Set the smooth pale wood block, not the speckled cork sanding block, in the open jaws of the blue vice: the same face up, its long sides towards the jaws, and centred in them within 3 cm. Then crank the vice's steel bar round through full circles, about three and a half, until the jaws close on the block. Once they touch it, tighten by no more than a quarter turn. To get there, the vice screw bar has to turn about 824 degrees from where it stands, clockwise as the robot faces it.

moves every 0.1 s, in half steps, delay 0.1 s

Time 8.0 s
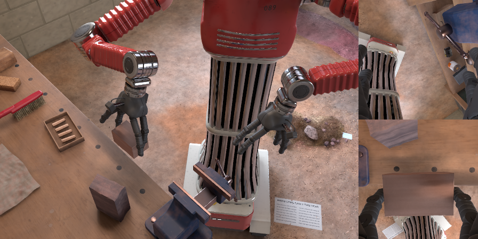C548 R463707423473593474430499571126t518411639i518589639m482554651r482446651e429677498 L560723422467593484411464472126t518574647i518426647m482426647r482574647e660653443

R587470439e542452410 L501538508497478516500
R585476440e545446415 L501536508499480515500
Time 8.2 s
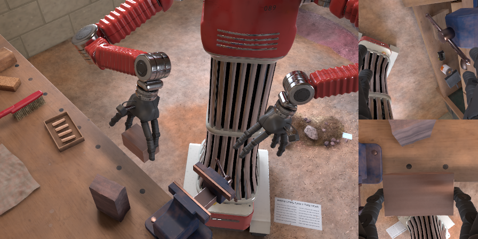C548 R472705416473593474431500572126t518411639i518589639m482554651r482446651e434672488 L560727422463591481416458465126t518574647i518426647m482426647r482574647e662657445

R586482442500502500500e551442420 L501536508499480515500
R586486442e559444423 L500534506499480515500
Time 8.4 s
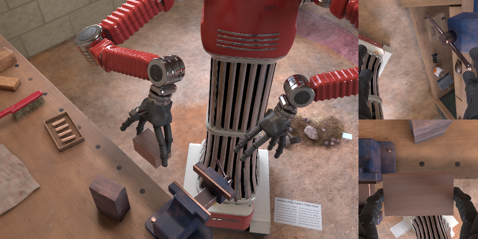C548 R481703410473593475431499572126t518411639i518589639m482554651r482446651e439666479 L560731423460589478421454459126t518574647i518426647m482426647r482574647e663661446

R587490439e569464428 L498534507498480513500
R587498439e577484434 L496538506498478513500
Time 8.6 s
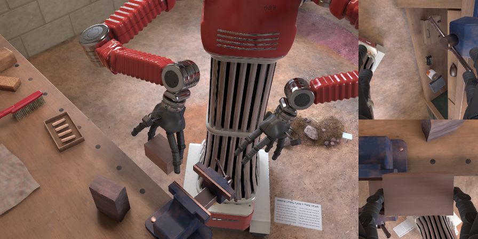C548 R490702403472593475431499573126t518411639i518589639m482554651r482446651e446662472 L560735423457587474427450454126t518574647i518426647m482426647r482574647e665665448

R586504442497502499500 L495538504498480513500
R581506445 L495540504499480511500
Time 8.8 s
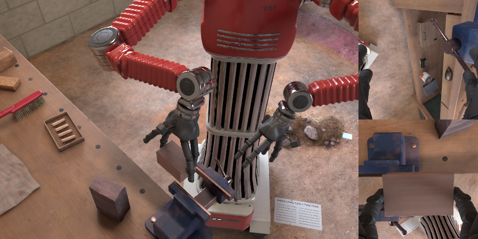C548 R499703396473593475432500573126t518411639i518589639m482554651r482446651e455661465 L559739424455584471433446449126t518574647i518426647m482426647r482574647e665670449

R569506454 L495536504499484509500
R554508465 L493532504500486506500
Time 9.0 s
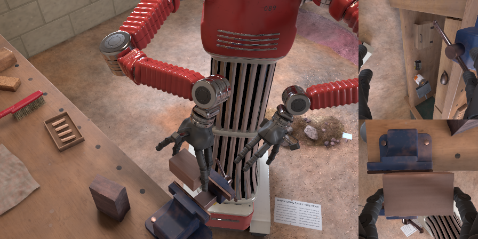C548 R507704391472593475432500574126t518411639i518589639m482554651r482446651e463661461 L559743424454583468438444445126t518574647i518426647m482426647r482574647e665675451

R542506473500500500500 L492524503500490506500
R525502485 L496514501499494504500
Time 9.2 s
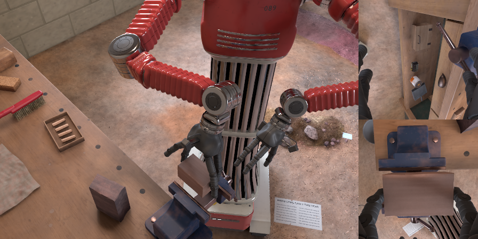C548 R511706388472593475432500574126t518411639i518589639m482554651r482446651e468661458 L558746424454582466441443442126t518574647i518426647m482426647r482574647e664678452

L501504502
hold
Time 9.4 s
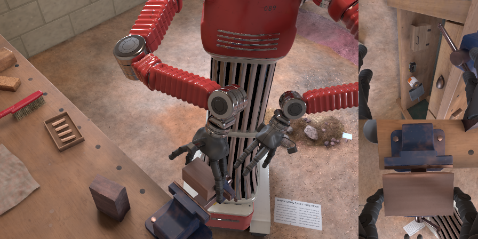C548 R512706387472593475432499574126t518411639i518589639m482554651r482446651e470661458 L558747424453581465443442442126t518574647i518426647m482426647r482574647e664679452

hold
hold
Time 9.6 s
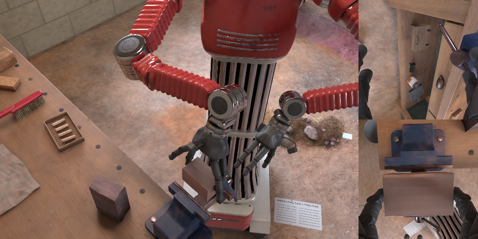C548 R512706387472593475432500574126t518411639i518589639m482554651r482446651e469661458 L558747424454581465442442442126t518574647i518426647m482426647r482574647e664679452

hold
L501496502
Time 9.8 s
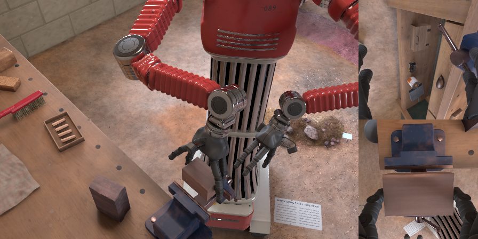C548 R512706387472593475432500574126t518411639i518589639m482554651r482446651e469661458 L558747424453581465442442442126t518574647i518426647m482426647r482574647e664679452

L501494502
hold
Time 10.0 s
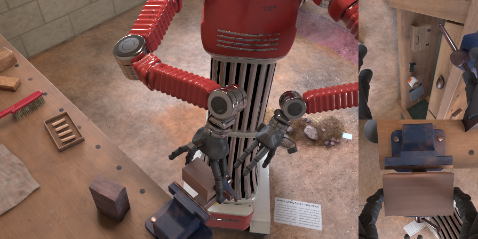C548 R512706387472593475432500574126t518411639i518589639m482554651r482446651e469661458 L558747424454581465442442442126t518574647i518426647m482426647r482574647e664679452

hold
hold
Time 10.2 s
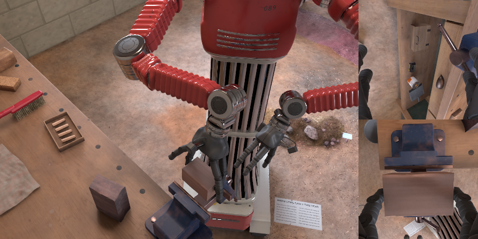C548 R512706387472593475432500574126t518411639i518589639m482554651r482446651e469661458 L558747424454581465442442442126t518574647i518426647m482426647r482574647e664679452

R499510503499502498500
R499526503
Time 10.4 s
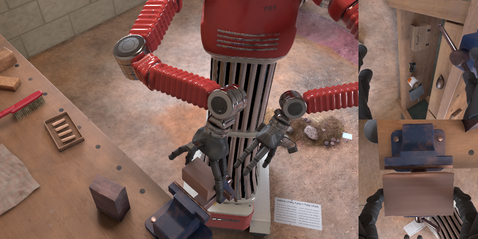C548 R512707387473593475433500574126t518411639i518589639m482554651r482446651e469662458 L558747424454581465442442442126t518574647i518426647m482426647r482574647e664679452

R499544503
R499550503
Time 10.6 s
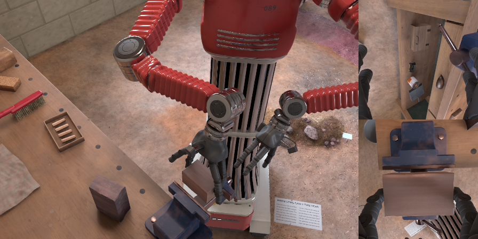C548 R512711387473593475433500574126t518411639i518589639m482554651r482446651e469664459 L558747424454581465442442442126t518574647i518426647m482426647r482574647e664679452

R501556502
R501554504
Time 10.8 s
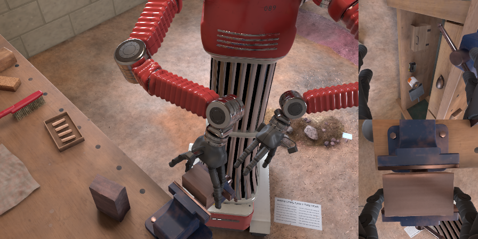C548 R512718387473593475433500574126t518411639i518589639m482554651r482446651e469667459 L558747424454581465442442442126t518574647i518426647m482426647r482574647e664679452

R501548504
R501542504
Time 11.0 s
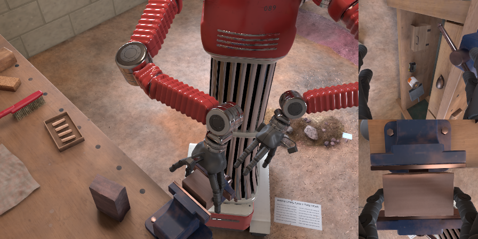C548 R512723387473593475433500574126t518411639i518589639m482554651r482446651e469669460 L558747424454581465442442442126t518574647i518426647m482426647r482574647e664679452

R501532502
R501522502
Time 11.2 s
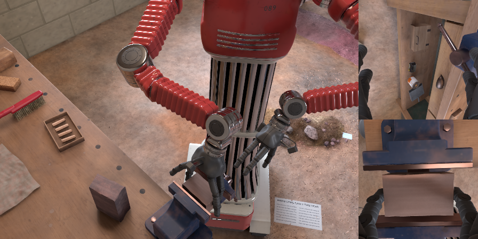C548 R512728387473593475433500574126t518411639i518589639m482554651r482446651e470671460 L558747424454581465442442442126t518574647i518426647m482426647r482574647e664679452

R501508502
hold
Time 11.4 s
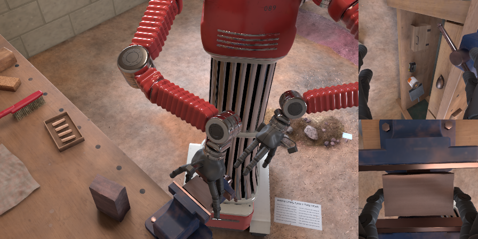C548 R512729387473593475433500574126t518411639i518589639m482554651r482446651e470672460 L558747424454581465442442442126t518574647i518426647m482426647r482574647e664679452

hold
hold
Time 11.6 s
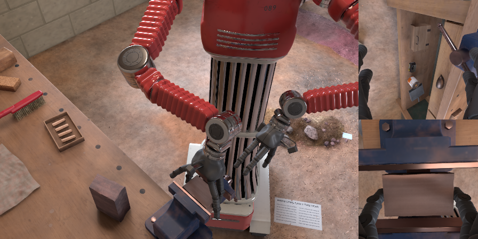C548 R512729387473593475433500574126t518411639i518589639m482554651r482446651e470672460 L558747424454581465442442442126t518574647i518426647m482426647r482574647e664679452

Rm500507500r500493500
hold
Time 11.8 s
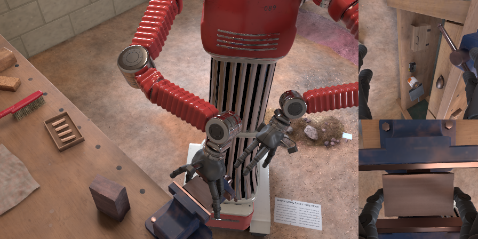C548 R512729387473593475433500574126t518411639i518589639m482555652r482445652e470672460 L558747424454581465442442442126t518574647i518426647m482426647r482574647e664679452

Rm500508499r500493499
Rm500512497r500488497
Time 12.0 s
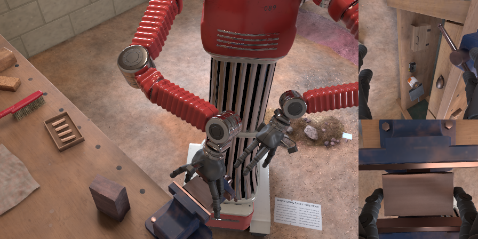C548 R512729387473593475433500574126t518411639i518589639m482560652r482439651e470672460 L558747424454581465442442442126t518574647i518426647m482426647r482574647e664679452

R501498502m500509497r500491497
Rm500506497r500494497
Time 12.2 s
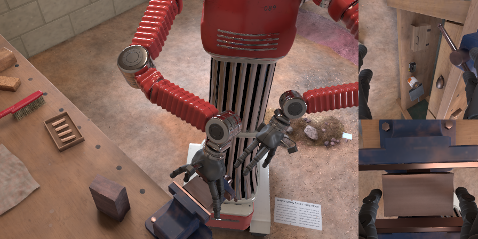C548 R512729387473593475433500574126t518411639i518589639m482567650r482433650e470672460 L558747424454581465442442442126t518574647i518426647m482426647r482574647e664679452

Rm500503497r500497497
Rr500499498
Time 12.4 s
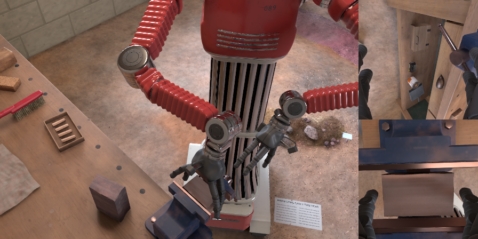C548 R512729387473593475433500574126t518411639i518589639m482568648r482431648e470672460 L558747424454581465442442442126t518574647i518426647m482426647r482574647e664679452

Rm500501499
hold
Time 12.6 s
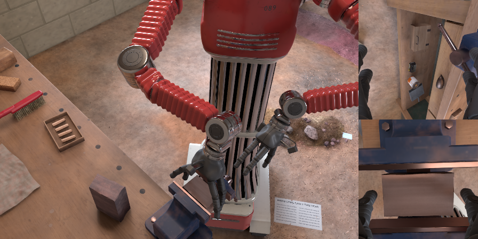C548 R512729387473593475433500574126t518411639i518589639m482570647r482431647e470672460 L558747424454581465442442442126t518574647i518426647m482426647r482574647e664679452

hold
Lt500498499r500514493
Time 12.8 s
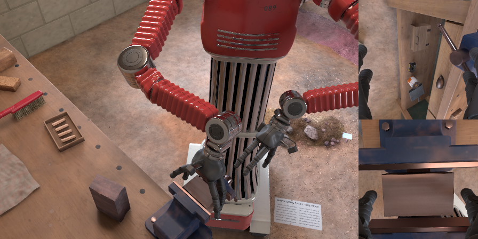C548 R512729387473593475433500574126t518411639i518589639m482570647r482431647e470672460 L558747424454581465442442442126t518574647i518426647m482426647r482574647e664679452

Lt500485504r500519490
Lt500468507r500518489
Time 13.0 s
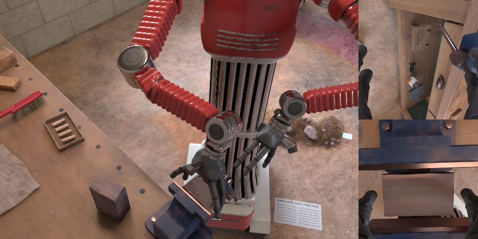C548 R512729387473593475433500574126t518411639i518589639m482570647r482431647e470672460 L558747424454581465442442442126t518570647i518426647m482426647r482584642e664679452

Lt500468506r500512492
Lt500471503
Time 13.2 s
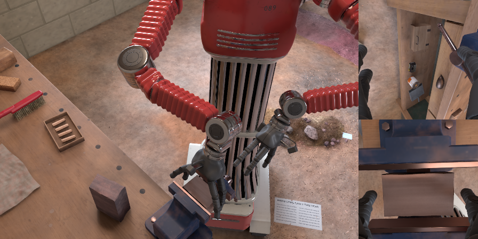C548 R512729387473593475433500574126t518411639i518589639m482570647r482431647e470672460 L558747424454581465442442442104t518546653i518426647m482426647r482593636e664679452

Lt500482499
Lt500488498
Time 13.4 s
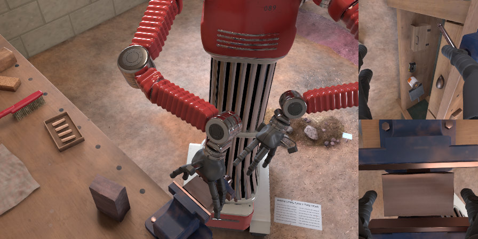C548 R512729387473593475433500574126t518411639i518589639m482570647r482431647e470672460 L558747424454581465442442442090t518532653i518426647m482426647r482596634e664679452

Lt500493498
Lt500493497
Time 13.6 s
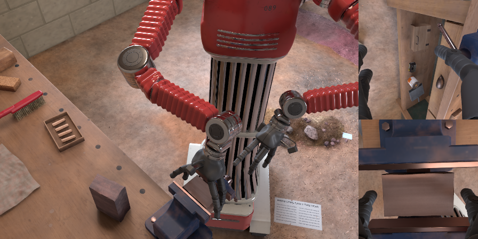C548 R512729387473593475433500574126t518411639i518589639m482570647r482431647e470672460 L558747424454581465442442442085t518527652i518426647m482426647r482596634e664679452

Lt500493497
Lt500493497
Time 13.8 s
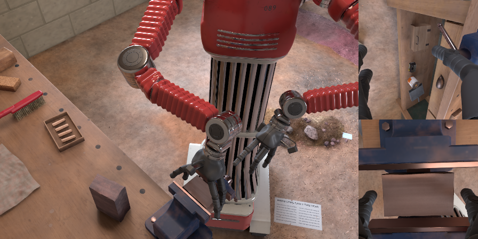C548 R512729387473593475433500574126t518411639i518589639m482570647r482431647e470672460 L558747424454581465442442442080t518522650i518426647m482426647r482596634e664679452

Lt500493496
R501494502 L498498501t500493496
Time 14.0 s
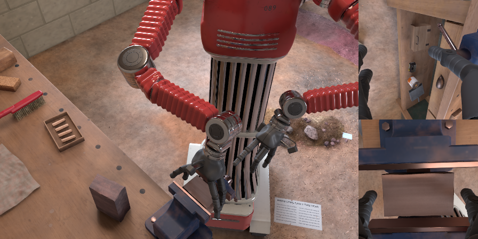C548 R512729387473593475433500574126t518411639i518589639m482570647r482431647e470672460 L558747424454581465442442442076t518518648i518426647m482426647r482596634e664679452

R501478502 L486498490
R501456504 L472498478t500497498e468496481
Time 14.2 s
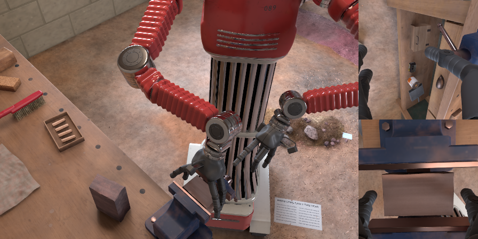C548 R512727387473593475433500574126t518411639i518589639m482570647r482431647e470671460 L556747422454581465442442442072t518514645i518426647m482426647r482596634e663679452

R500432506 L459498474
R497420511 L458500480t500500501
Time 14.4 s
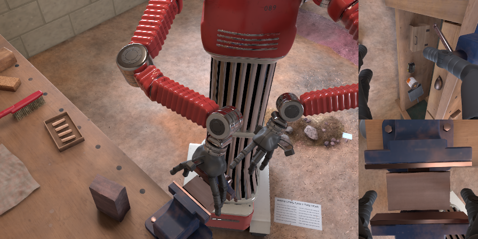C548 R512722388473593475433500574126t518411639i518589639m482570647r482431647e469669460 L553747420454582465442443442071t518513644i518426647m482426647r482596634e659678449

R484412522 L461502498t500501501
R468420536 L468504519
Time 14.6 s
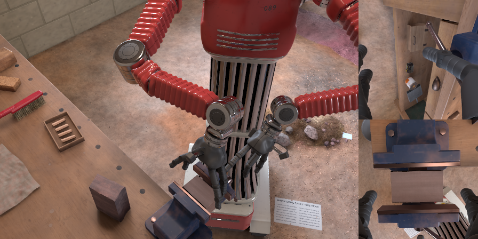C548 R511713390473593475433501574126t518411639i518589639m482570647r482431647e467665460 L549748419454582466442443442071t518513645i518426647m482426647r482596634e655679448

R449438551 L466512537t500501500
R437458563500502500500e424470536 L461524542
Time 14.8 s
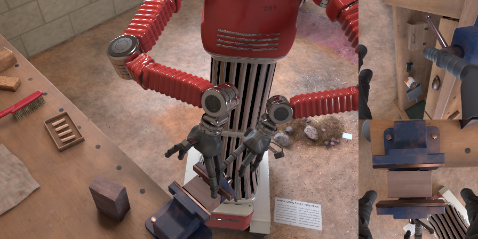C548 R506706394473593474433501574126t518411639i518589639m482570647r482431647e460662462 L545749422454582465442443442072t518514645i518426647m482426647r482596634e652682448

R436478566 L460552543e458544506
R443488561 L465576539r500497503e458552512
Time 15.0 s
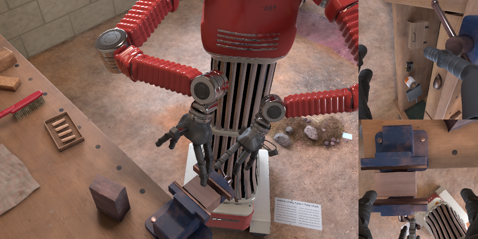C548 R500704401473593474433501574126t518411639i518589639m482570647r482431647e452659467 L542753425453581465444442441072t518514645i518426647m482426647r482601630e649686448

R453494554 L482596521r500492507e468552519
R461494541e458488533 L505600496r500489509e482542521
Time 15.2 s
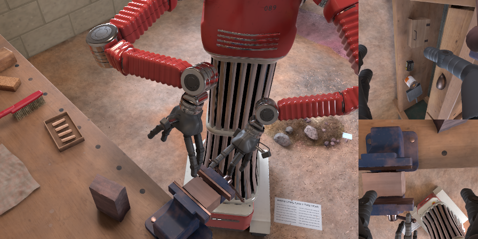C548 R494703407473593474433501574126t518411639i518589639m482570647r482431647e446659471 L539762428452581465444441442072t518514645i518426647m482426647r482605627e646692450

R480496522e477486518 L535590465r500486511e501522515
R494498506 L558576440t500499500e513504506
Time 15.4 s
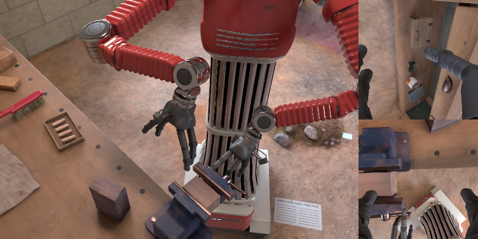C548 R491703410473593474433501574126t518411639i518589639m482570647r482431647e443658474 L540771427452580465442441444072t518514645i518426647m482426647r482604628e645695452

L575546420r500488510e524482496
L583516409e534464489
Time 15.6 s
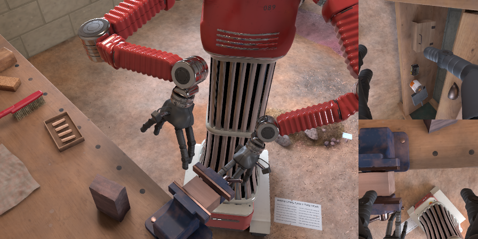C548 R491703410473593475433501575126t518411639i518589639m482570647r482431647e443658474 L547777418453581466440442445071t518513645i518426647m482426647r482595635e647694452

L578476411e539446483
L566446421
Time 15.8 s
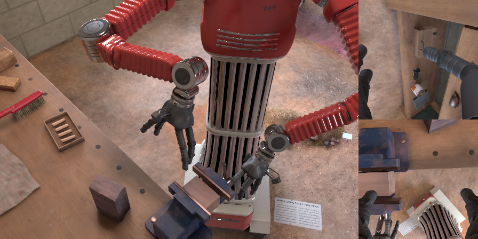C548 R492703410473593475433501575126t518411639i518589639m482570647r482431647e443658474 L553776412453581465440442445071t518513645i518426647m482426647r482590639e651689450

L544416441
L526398464
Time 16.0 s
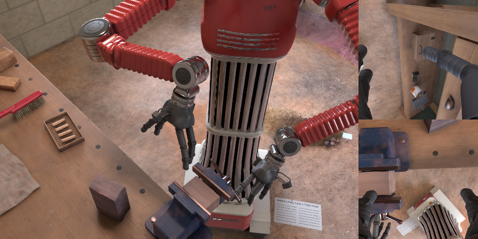C548 R491703409473593475433501575126t518411639i518589639m482570647r482431647e443657474 L558769406454582465440443444071t518513645i518426647m482426647r482583644e655682449

L501390496t500501500e525442487
L480392522e515450487
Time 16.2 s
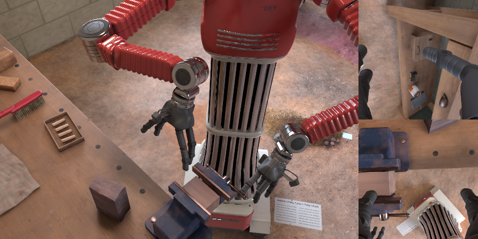C548 R492703409473593475433500575126t518411639i518589639m482570647r482431647e443657474 L559759405455582466441443442071t518513645i518426647m482426647r482578646e657676448

L455412547
L437434565t500501501
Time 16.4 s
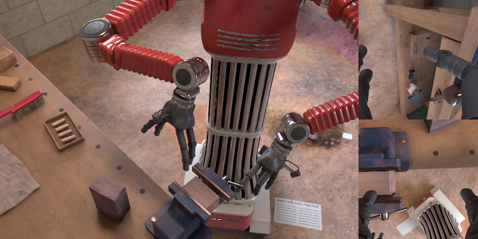C548 R492703409473593475433500575126t518411639i518589639m482570647r482431647e443658473 L556751409455582465442444441072t518514645i518426647m482426647r482578646e658673446

L424466576
L420498582t500501501e444536491
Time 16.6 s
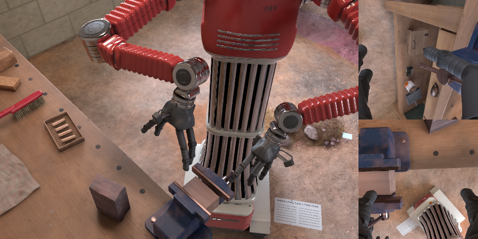C548 R492703409473593475433500575126t518411639i518589639m482570647r482431647e443658473 L550748415455582465443444440073t518515646i518426647m482426647r482580645e654675446

L426532575e441550499
L441562562e444558508
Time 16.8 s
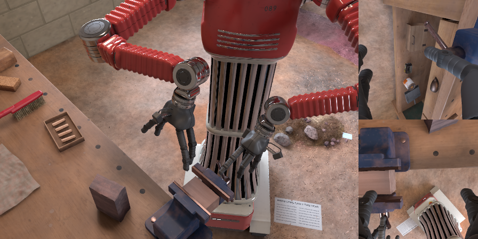C548 R492703409473593475433500575126t518411639i518589639m482570647r482431647e443658473 L542751423454582465444443440073t518515646i518426647m482426647r482592638e648680445

L467586539e460562518
L489598516e473556520
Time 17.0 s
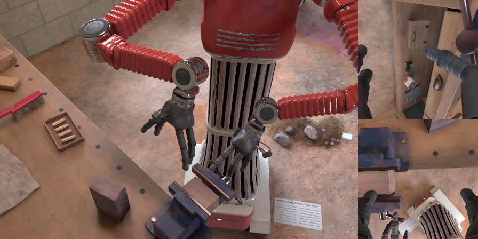C548 R492703409473593475433501575126t518411639i518589639m482570647r482431647e443657474 L538759426453581465444442441073t518515646i518426647m482426647r482598633e644686447

L513598489t500499499e489542518
L536588463e503522514
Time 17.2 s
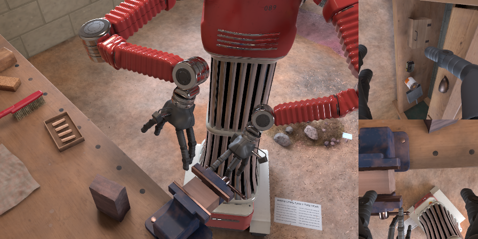C548 R492703410473593475433501575126t518411639i518589639m482570647r482431647e443658473 L538768426452580465444441442073t518515646i518426647m482426647r482602629e643691449

L559566438t500499499e516500505
L575540420t500499499e526478496
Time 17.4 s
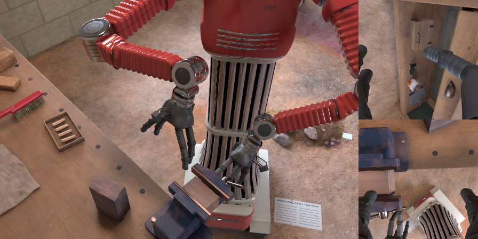C548 R491703410473593475433501575126t518411639i518589639m482570647r482431647e443658473 L542775422452581465442441444072t518514645i518426647m482426647r482600631e644692450

L580502410503494497500
L576470411
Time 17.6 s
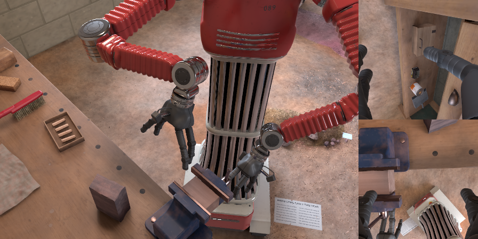C548 R491703410473593475433501575126t518411639i518589639m482570647r482431647e443658473 L549776414453581465440442445072t518514645i518426647m482426647r482595636e647688449

L562438427
L540412444e535424480
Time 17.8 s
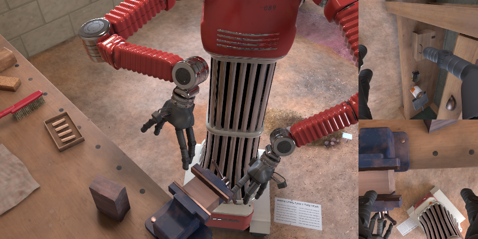C548 R492703409473593475433501575126t518411639i518589639m482570647r482431647e443658474 L556770406454582465441443444071t518513645i518426647m482426647r482583643e651682447

L516394473e530422482
L497388499
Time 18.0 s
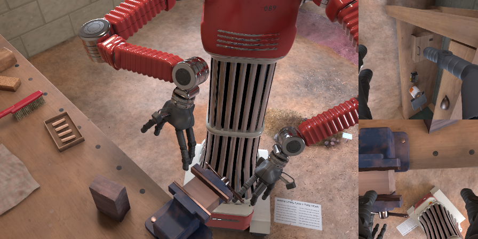C548 R492703409473593475433500575126t518411639i518589639m482570647r482431647e443658473 L558763404455582465441443443071t518513645i518426647m482426647r482579646e654675445

L472398530t500501501
L450414553
